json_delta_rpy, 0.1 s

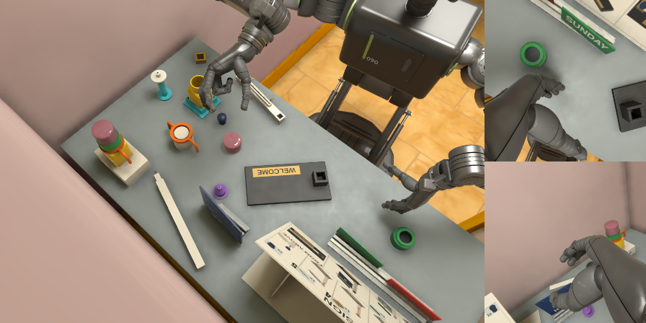R 554 -231 1164, 70 53 -48, 61 -79 0, 53, tips 15 12 124, 24 79 126, 6 82 125, -10 40 66, -22 39 59. L 400 165 918, -19 -74 -65, -50 -50 71, 96, tips 15 12 123, 21 -106 124, 4 -106 125, -13 -107 122, -28 -104 102. Base. Camera 907 43 1826, -35 -24 -90, -55 83 0

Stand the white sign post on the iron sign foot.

{"right": {"position": {"x": 12.3, "y": -6.3, "z": -16.4}, "rotation": {"roll": -2.2, "pitch": 1.9, "yaw": 1.4}, "grip": 0.50, "thumb": {"thumb_x": 0.0, "thumb_y": 1.7, "thumb_z": 0.0}, "index": {"index_x": -0.1, "index_y": -1.8, "index_z": 0.0}}}
